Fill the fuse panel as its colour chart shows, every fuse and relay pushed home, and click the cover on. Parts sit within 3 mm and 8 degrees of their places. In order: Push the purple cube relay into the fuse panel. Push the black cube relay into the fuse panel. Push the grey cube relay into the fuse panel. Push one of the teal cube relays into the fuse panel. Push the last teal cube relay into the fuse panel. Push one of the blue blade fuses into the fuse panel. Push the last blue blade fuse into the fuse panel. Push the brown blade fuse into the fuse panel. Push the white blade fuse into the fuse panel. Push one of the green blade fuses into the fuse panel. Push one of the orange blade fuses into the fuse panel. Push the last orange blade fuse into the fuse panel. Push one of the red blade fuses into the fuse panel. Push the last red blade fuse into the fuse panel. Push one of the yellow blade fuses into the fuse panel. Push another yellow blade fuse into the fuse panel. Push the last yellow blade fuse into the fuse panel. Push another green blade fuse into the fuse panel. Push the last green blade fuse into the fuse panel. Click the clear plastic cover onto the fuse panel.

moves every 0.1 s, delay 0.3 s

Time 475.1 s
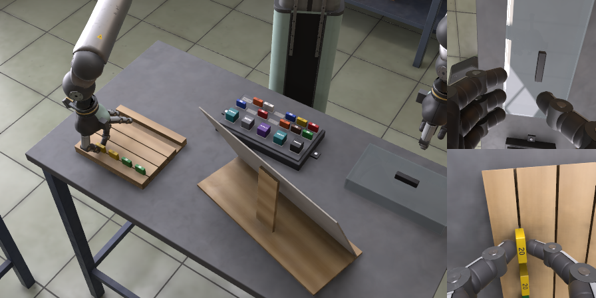C549 R416792510503600508555492583005t500487645i523603629m500510646r477602630e447683563 L620754482504600506445507417029t500524645i523477647m500477647r477477647e658652533

R502492502i500495504m500482491r500494505
R501487502t500512495m500483492r500493505
R501481503t500511495r500494504
R503477503i500499500m500484492
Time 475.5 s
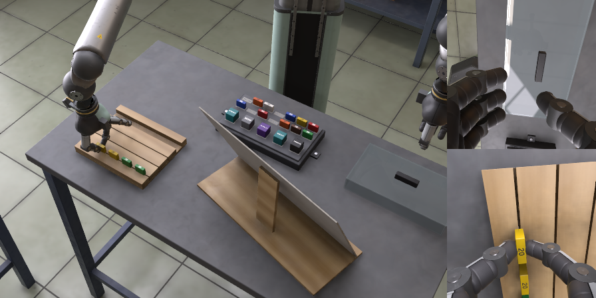C549 R416791510504600508555492583003t500488644i523590639m500509646r477595636e447683563 L620755482504600506445507417029t500524645i523477647m500477647r477477647e658652533

R509474504i500499500r500496502
R517475505r500496502
R528480507i500496502m500484493r500496502
R538486509i500494503r500495502
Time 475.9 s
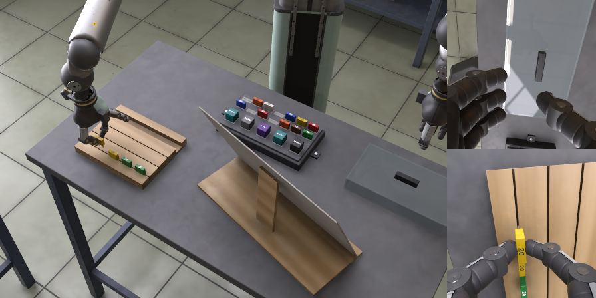C549 R417783510503600507555492583003t500488644i523588640m500509646r477588640e443677566 L620754482504600506445507417029t500524645i523477647m500477647r477477647e658652533

R546493511
R552498512i500494503r500495502
R554500511t500510496i500495502r500496502
R555499511i500495502m500485493e502497498
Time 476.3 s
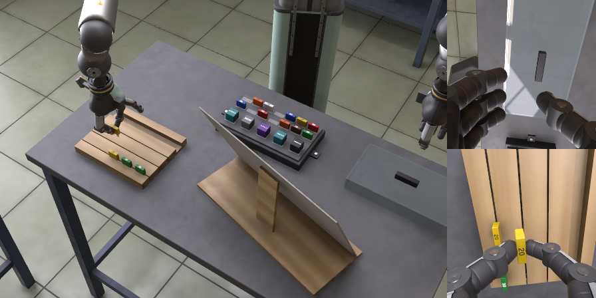C549 R430776513503600507555492583003t500488644i523584642m500509646r477583643e437670573 L620754482504600506445507417029t500524645i523477647m500477647r477477647e658652533

R553499512
R554499512
R554500512
R553499511
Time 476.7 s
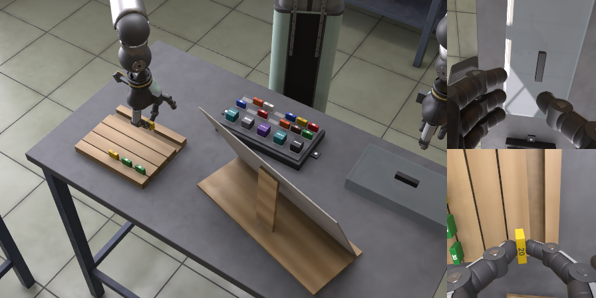C549 R450776517503600507555492583003t500488644i523579645m500509646r477579645e434669576 L620755482504600506445507417029t500524645i523477647m500477647r477477647e658652533

R554499512
R554500512
R553500512e518503479
R554499512e521503477
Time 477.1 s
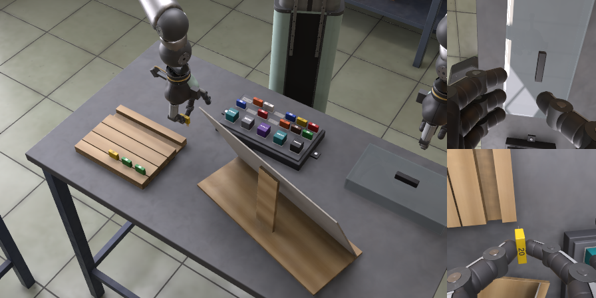C549 R473776522503600507555493583003t500488644i523578645m500509646r477578645e437670573 L620754482504600506445507417029t500524645i523477647m500477647r477477647e658652533

R554499512e525506475
R554500512e528507474
R553499511e531507474
R552499511t500512494i500502500m500482491r500501499e533508475
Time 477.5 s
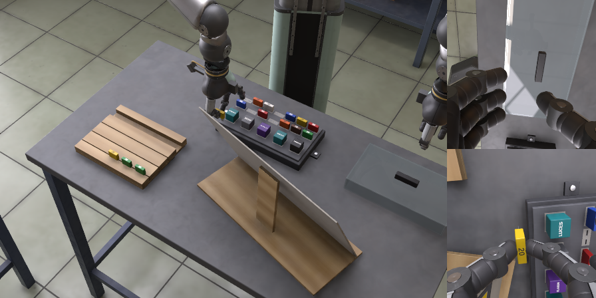C549 R499776528503600507555492583003t500488644i523578645m500509646r477578645e444672564 L620755482503600506445507417029t500524645i523477647m500477647r477477647e658651533

R548501511t500520489i500503499m500470482r500503499e532507478
R540505510t500526485i500502499m500463474r500502499
R529508507i500499500m500462474
R520512505r500498501
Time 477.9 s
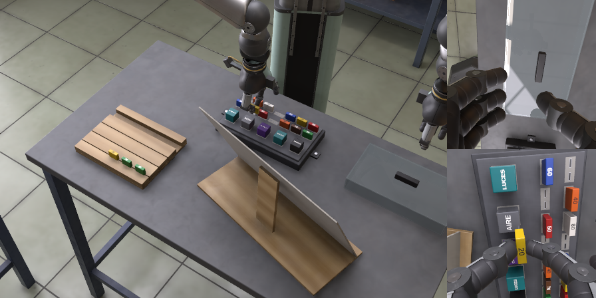C549 R523776532503600507555492583003t500488644i523579645m500509646r477578645e457674554 L620755482503600506445507417029t500524645i523477647m500477647r477477647e658652533

R509514503
R502515502
R499510501
hold
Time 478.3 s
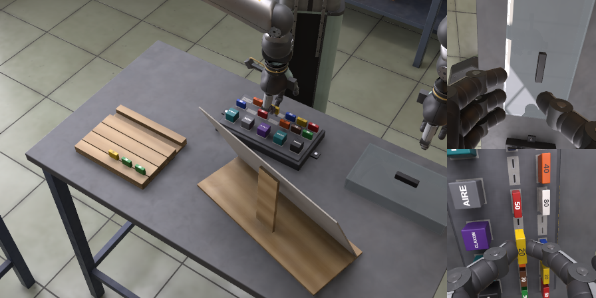C549 R535780535503600507555492583002t500489644i523579645m500509646r477579644e467679548 L620755482503600506445507417029t500524645i523477647m500477647r477477647e658652533

hold
hold
hold
R499499501
R498499501
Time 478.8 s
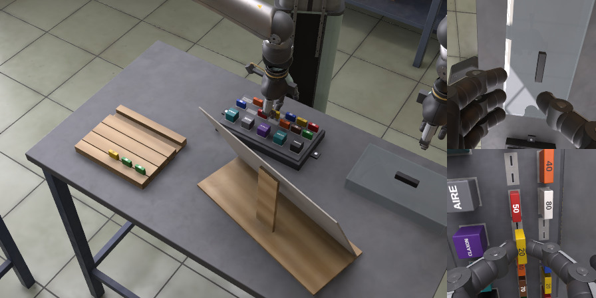C549 R534784535503600507555492583002t500489644i523579645m500509646r477578645e468681548 L620755482503600506445507417029t500524645i523477647m500477647r477477647e658652533

R498500501
hold
R499499501
hold
hold
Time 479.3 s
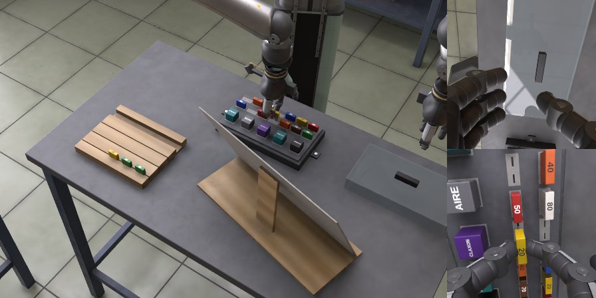C549 R534784535503600507555492583002t500489644i523579645m500509646r477578645e468681548 L620755482503600506445507417029t500524645i523477647m500477647r477477647e658652533

R499500501501501500500
R499501501502501499500
R499503501
R499505501
R500505501
R500504501
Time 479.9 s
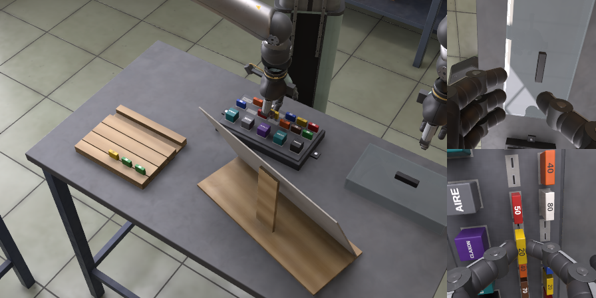C549 R534784535504600509555491583002t500489644i523579645m500509646r477578645e468682548 L620755482503600506445507417029t500524645i523477647m500477647r477477647e658652533

R500504501
R499504501
R499504501
hold
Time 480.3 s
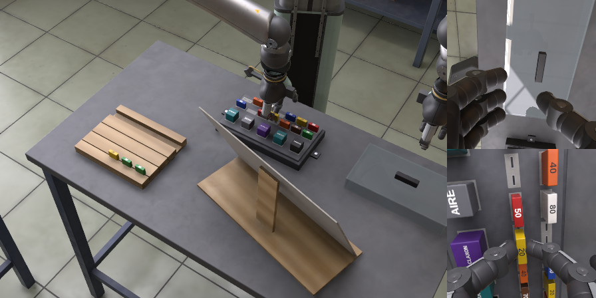C549 R534787535504599509555490583002t500489644i523579645m500509646r477578645e468683548 L620755482503600506445507417029t500524645i523477647m500477647r477477647e658652533

hold
hold
R500503502
R500506502
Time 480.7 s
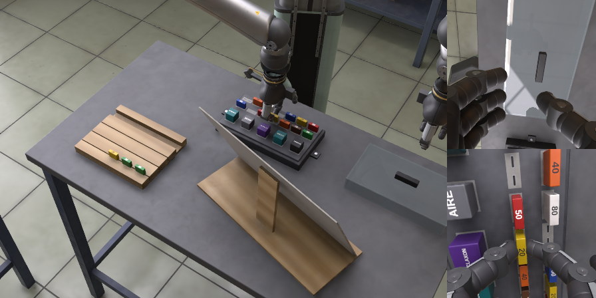C549 R534788534504600509555490583002t500489644i523579645m500509645r477578645e468684548 L620755482503600506445507417029t500524645i523477647m500477647r477477647e658652533

R499508501
R499509502
R499509502
R499508501
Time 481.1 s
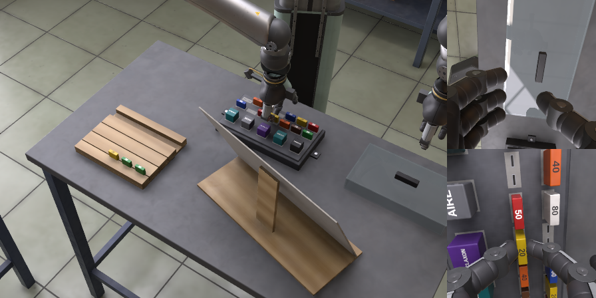C549 R534788534504600509555490583002t500489644i523579645m500509645r477578645e468684548 L620755482503600506445507417029t500524645i523477647m500477647r477477647e658652533

hold
R499506502t500519490i500499500m500470482
R499503502t500507497m500489495
R499501502t500499500i500501500m500499500
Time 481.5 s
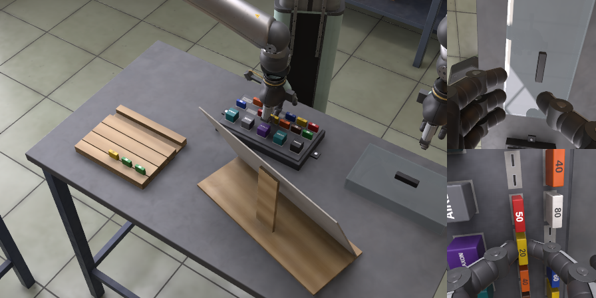C549 R534790534504600509555490583001t500490643i523579645m500509645r477578645e469685548 L620755482503600506445507417029t500524645i523477647m500477647r477477647e658652533

R499499502i500501500m500500501
R499498502t500499500m500499500
R500497502t500499500m500500499
R500496502t500497500m500501499
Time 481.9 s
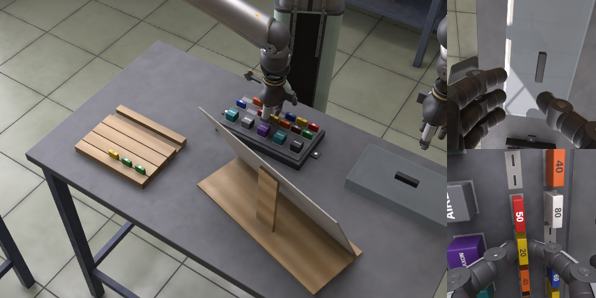C549 R534790534504600509555490583003t500489643i523578645m500510646r477578645e468685548 L620755482503600506445507417029t500524645i523477647m500477647r477477647e658652533

R500490502
R499484501
R493481500i500503499m500501500r500503499
R484481499t500499501i500513493m500502501r500513493
